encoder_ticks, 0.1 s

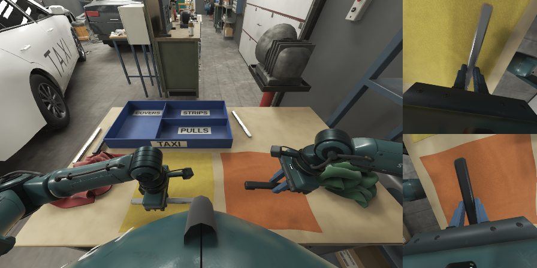R joints 84 75 -104 130 -96 63 -33, 326 -239 78, 2 26 -97, 100 -6 0, 23. L joints 47 39 -72 132 57 -103 -6, 290 119 50, 1 1 -100, -100 -1 -1, 17. Torso joints 397. Base. Head 0 45. Camera 111 0 528, 71 0 -71, 0 -100 0
3000,2903,867,3526,954,2768,1677,23,2578,2489,1233,3544,2699,874,1980,17,397,0,0,2048,2048,2560

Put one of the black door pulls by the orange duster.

2958,2907,834,3554,890,2726,1672,0,2581,2467,1196,3522,2677,897,1993,1,398,0,0,2048,2048,2560
